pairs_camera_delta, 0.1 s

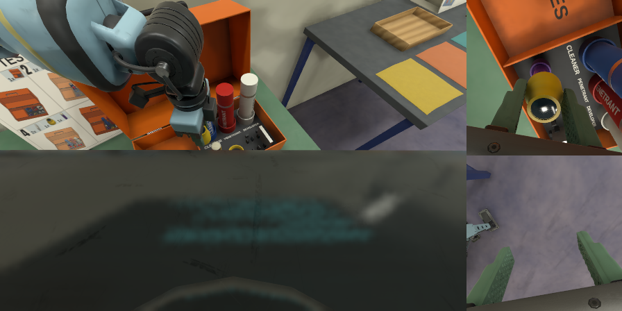R 671 210 233, 1 40 92, 96 26 -13, 71. L -79 -54 390, -1 40 91, 12 -91 40, 39. Base. Head 0 66. Camera 523, 0 -41 -91

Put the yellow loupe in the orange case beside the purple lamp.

R: position x=+0 y=+0 z=+0 rotation rx=+0.1 ry=+0.0 rz=+0.0 | L: position x=+24 y=-4 z=+7 rotation rx=+0.0 ry=-3.0 rz=-7.4 grip=-6 | base forward=+0 left=+0 turn_left=+0.0 | head pan=+0.1 tilt=-0.2
